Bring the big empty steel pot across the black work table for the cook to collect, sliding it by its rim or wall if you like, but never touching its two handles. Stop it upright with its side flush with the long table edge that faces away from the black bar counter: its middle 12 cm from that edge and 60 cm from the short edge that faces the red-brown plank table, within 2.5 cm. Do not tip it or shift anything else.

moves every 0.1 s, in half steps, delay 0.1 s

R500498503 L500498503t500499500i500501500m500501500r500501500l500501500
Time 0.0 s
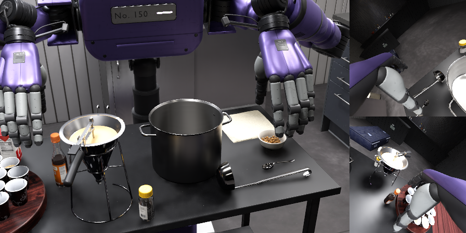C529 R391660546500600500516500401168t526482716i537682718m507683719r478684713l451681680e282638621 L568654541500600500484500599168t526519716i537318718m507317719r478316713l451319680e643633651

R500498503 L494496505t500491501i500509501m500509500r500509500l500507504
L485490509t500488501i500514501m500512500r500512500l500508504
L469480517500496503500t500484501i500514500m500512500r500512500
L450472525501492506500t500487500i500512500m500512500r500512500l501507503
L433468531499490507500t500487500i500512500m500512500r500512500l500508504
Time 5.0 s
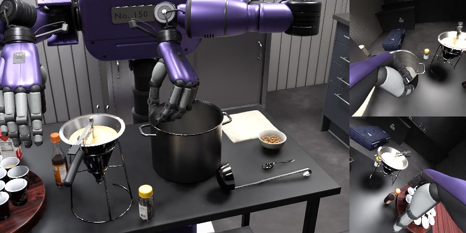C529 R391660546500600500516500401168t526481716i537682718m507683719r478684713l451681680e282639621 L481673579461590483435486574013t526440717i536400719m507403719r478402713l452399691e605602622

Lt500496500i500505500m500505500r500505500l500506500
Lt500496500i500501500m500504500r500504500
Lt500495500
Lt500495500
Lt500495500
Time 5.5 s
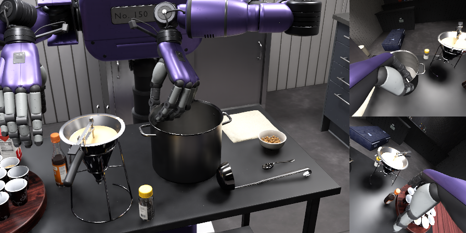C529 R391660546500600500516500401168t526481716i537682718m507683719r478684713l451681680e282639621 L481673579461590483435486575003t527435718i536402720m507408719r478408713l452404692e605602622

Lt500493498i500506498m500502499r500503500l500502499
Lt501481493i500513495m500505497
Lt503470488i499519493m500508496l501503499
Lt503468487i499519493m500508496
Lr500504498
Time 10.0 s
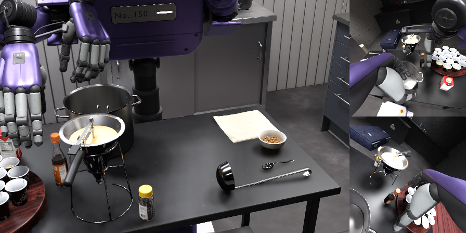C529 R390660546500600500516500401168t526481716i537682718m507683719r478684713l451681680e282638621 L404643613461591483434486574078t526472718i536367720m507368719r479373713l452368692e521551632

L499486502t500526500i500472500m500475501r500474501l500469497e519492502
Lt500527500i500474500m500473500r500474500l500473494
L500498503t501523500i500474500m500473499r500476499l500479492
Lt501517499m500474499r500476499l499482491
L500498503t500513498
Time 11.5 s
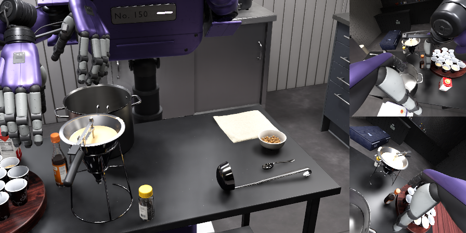C529 R391660546500600500516500401168t526481716i537682718m507683719r478684713l451681680e282639621 L403642613461590483435486574168t526519716i537319719m507317719r478316713l451319680e521549634

hold
hold
hold
hold
hold
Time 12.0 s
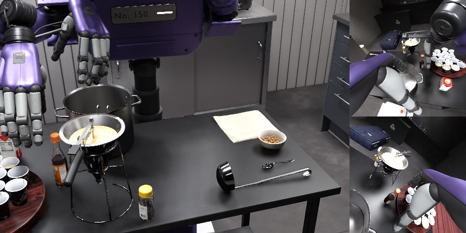C529 R391660546500600500516500401168t526481716i537682718m507683719r478684713l451681680e282639621 L403642613461590483435486574168t526519716i537319719m507317719r478316713l451319680e521549634

hold
hold
hold
hold
hold
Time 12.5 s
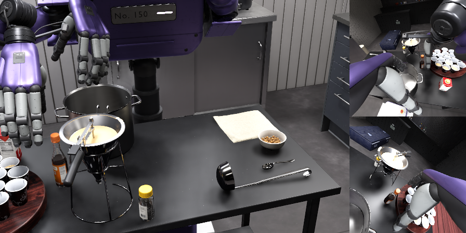C529 R391660546500600500516500401168t526481716i537682718m507683719r478684713l451681680e282639621 L403642613461590483435486574168t526519716i537319719m507317719r478316713l451319680e521549634

hold
hold
hold
hold
hold
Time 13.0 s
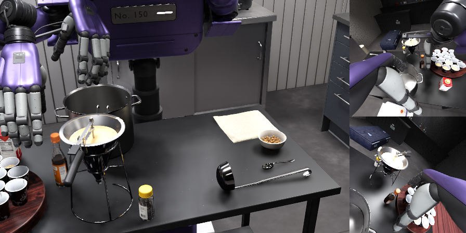C529 R391660546500600500516500401168t526481716i537682718m507683719r478684713l451681680e282639621 L403642613461590483435486574168t526519716i537319719m507317719r478316713l451319680e521549634

hold
hold
hold
hold
hold
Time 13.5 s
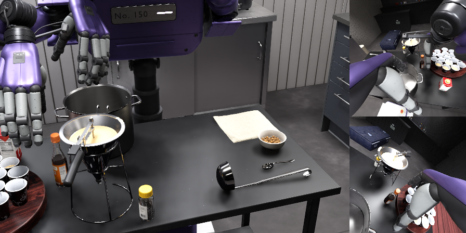C529 R391660546500600500516500401168t526481716i537682718m507683719r478684713l451681680e282639621 L403642613461590483435486574168t526519716i537319719m507317719r478316713l451319680e521549634

hold
hold
hold
hold
hold
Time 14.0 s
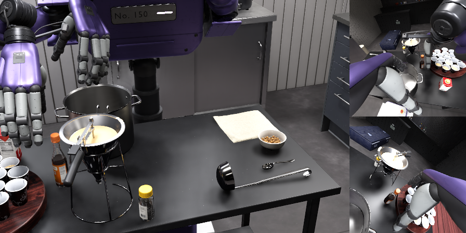C529 R391660546500600500516500401168t526481716i537682718m507683719r478684713l451681680e282639621 L403642613461590483435486574168t526519716i537319719m507317719r478316713l451319680e521549634

hold
hold
hold
hold
hold
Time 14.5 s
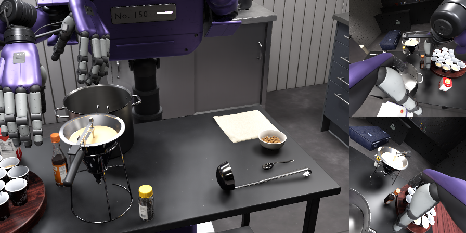C529 R391660546500600500516500401168t526481716i537682718m507683719r478684713l451681680e282639621 L403642613461590483435486574168t526519716i537319719m507317719r478316713l451319680e521549634

hold
hold
hold
hold
hold
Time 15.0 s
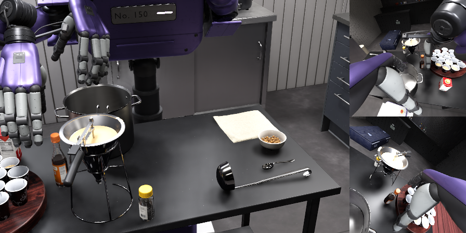C529 R391660546500600500516500401168t526481716i537682718m507683719r478684713l451681680e282639621 L403642613461590483435486574168t526519716i537319719m507317719r478316713l451319680e521549634

hold
hold
hold
hold
hold
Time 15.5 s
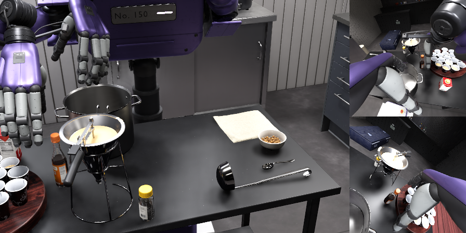C529 R391660546500600500516500401168t526481716i537682718m507683719r478684713l451681680e282639621 L403642613461590483435486574168t526519716i537319719m507317719r478316713l451319680e521549634

done
